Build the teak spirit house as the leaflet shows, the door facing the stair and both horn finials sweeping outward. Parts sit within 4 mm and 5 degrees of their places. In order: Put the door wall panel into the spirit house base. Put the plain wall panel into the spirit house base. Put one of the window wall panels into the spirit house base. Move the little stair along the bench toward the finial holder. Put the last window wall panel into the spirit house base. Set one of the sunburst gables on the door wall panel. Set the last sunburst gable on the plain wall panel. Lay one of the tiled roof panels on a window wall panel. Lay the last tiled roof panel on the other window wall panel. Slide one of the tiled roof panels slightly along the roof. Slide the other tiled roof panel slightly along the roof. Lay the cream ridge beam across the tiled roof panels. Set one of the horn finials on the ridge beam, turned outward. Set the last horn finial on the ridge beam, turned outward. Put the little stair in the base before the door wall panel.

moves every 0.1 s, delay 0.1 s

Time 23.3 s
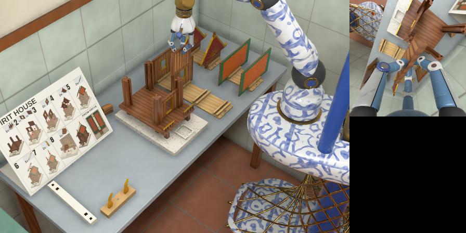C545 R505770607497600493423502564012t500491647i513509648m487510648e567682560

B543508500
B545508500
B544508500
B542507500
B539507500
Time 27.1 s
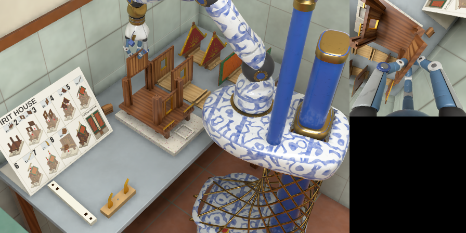C545 R465779610498600500424499564012t500491647i513509648m487509648e524683565

hold
hold
R500506500
R500515500
R500529500501500500500
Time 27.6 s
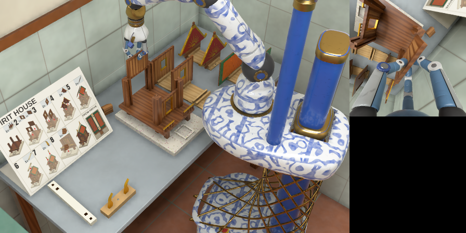C545 R465781610498600500424499565012t500491647i513509648m487509648e523684565

R500540499
R501546499
R501547499500500499500
R502540499
R502531499e485514501
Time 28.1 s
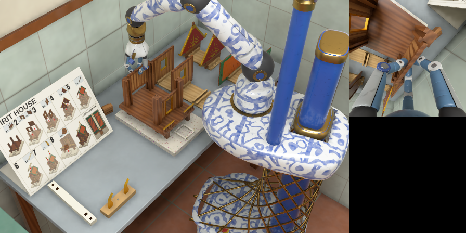C545 R464800610499600501424499564012t500491647i513509648m487510648e515690566

R502521499
R502513499
R502506499
hold
hold
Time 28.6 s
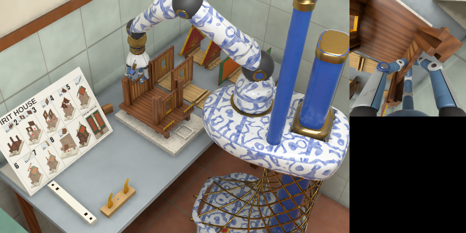C545 R464810610499600501424499564012t500491647i513510648m487510648e510695567

Rt500512493i494488495m506489495
Rt500504498i498496499m502496499
R502500499t500499500i501500500m499500500
Rt500498500i501500500
Rt500497500i502500499m498500499
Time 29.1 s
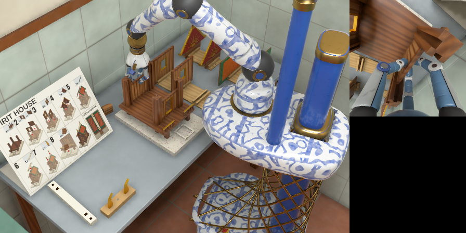C545 R464810610499600501424499564014t500491647i514512648m487512648e510695567

R501499499t500497500i502499500m497499500
R501493499t500493500i505500499m494500499
R501483499t500488500i510502499m489502499
R503468501t500485500i515504498m485503498
R507456504i514503498m486503498
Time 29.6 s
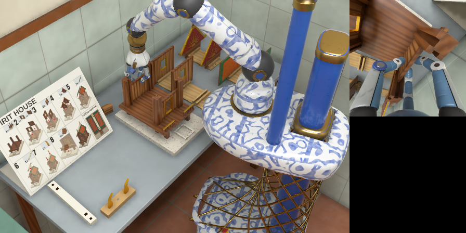C545 R465806610499600501423499564030t500481647i520514647m479514647e514692566

R516455512i507501499m494502499
R526462519500500499500i498499500m501499500
R536476526i494498501m505498501
R542489530500500498500m505498501
R544500532i497499500
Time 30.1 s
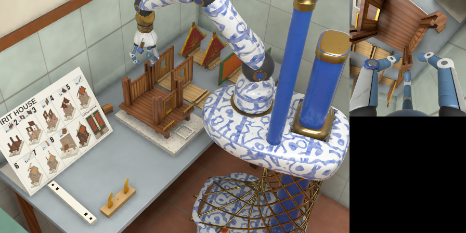C545 R477788618499600501423499564043t500472647i526515647m473515646e527682569

R544509533499499499500
R542516532499499499500
R541520531
R538524529500500498500e494508520
R534526526e492511521
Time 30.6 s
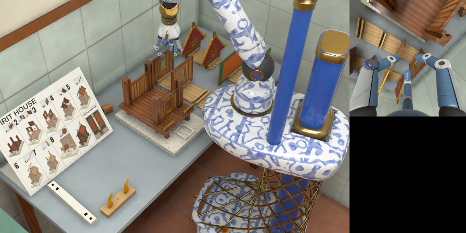C545 R499795635501600499423501563040t500472647i524514646m475514647e528683580

R526527521e492511520
R518524515
R509518508
R503513503
hold
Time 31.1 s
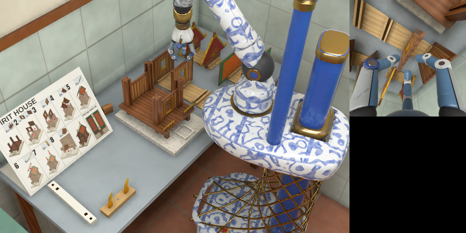C545 R509807643502600499423502563040t500472647i524514646m476514647e525687588

R500502499
hold
hold
R499505500
R499512500
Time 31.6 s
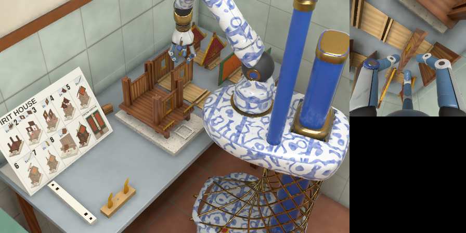C545 R509808643502600499423502563040t500472647i524514646m476514647e525688589

R499518500500501500500
R499520500
R499517500
R500511500
R500505500
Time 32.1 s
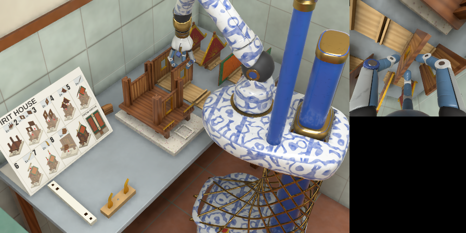C545 R509817643502600499423502564040t500472647i524514646m476514647e521692593

R500501500
hold
hold
Rt500509500i493496501m507496500
Rt500511500i494497501m506497501
Rt500511500i494497501m506497501
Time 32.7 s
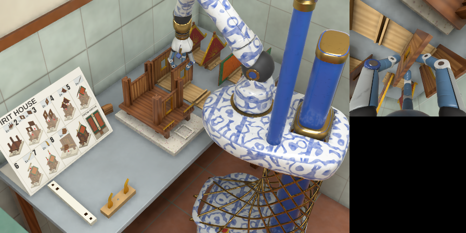C545 R509817643502600499423502564030t500479647i521512647m479512647e521692593

Rt500513498i492496500m507496500
Rt500514496i493496499m508496499
Rt500515495i494496499
Rt500515494i495496498m507495498
Rt500514495i492492497m509491497
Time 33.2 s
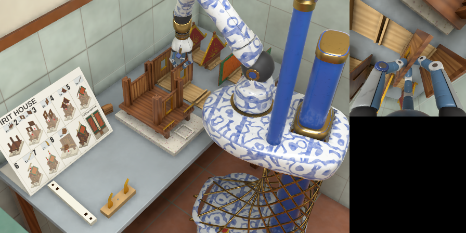C545 R508817643502600499423502564014t500492645i515511648m486511648e521692593

Rt500515494i492489496m508488495
Rt500515493i492486495m508485494
Ri492484493m507483493
Ri492483493
R500499500
R500492500
R499482500500499501500
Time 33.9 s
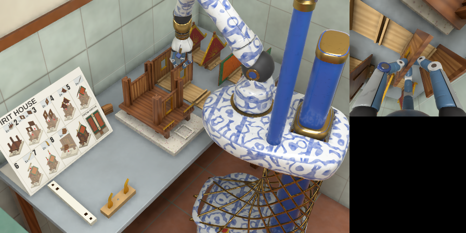C545 R509817643502600499423502564012t500492647i514510648m487510648e521692593

R497465497500494501500
R494453495500488500500
R490446490499481500500
R487445487499476500500
R485446483499473500500
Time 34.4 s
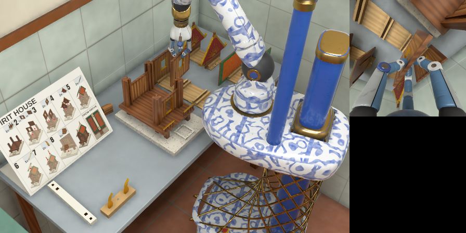C545 R505796640500600499412501547012t500491647i514510648m487510648e533681582

R482447479499472499500
R479451475498473499500
R477454472498473499500
R475457468498473499500
R473461463499472500500
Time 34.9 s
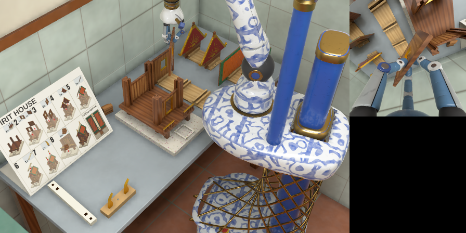C545 R495770628502600498400502500012t500491647i514510648m487510648e545674574

R471467459499472500500
R470474457498473499500
R469481455498473499500
R468487453498473499500
R470495452499474499500e487503489
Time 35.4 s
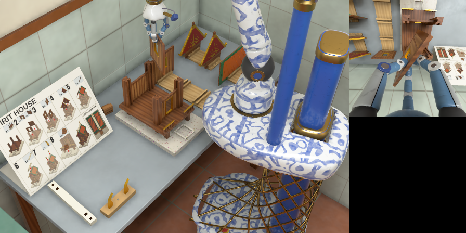C545 R480756606504600498412502453012t500491647i514509648m487510648e546673568

R471501454499475499500e484504488
R476506461499480500500
R482509470499485500500
R490511483499492500500
R496511493
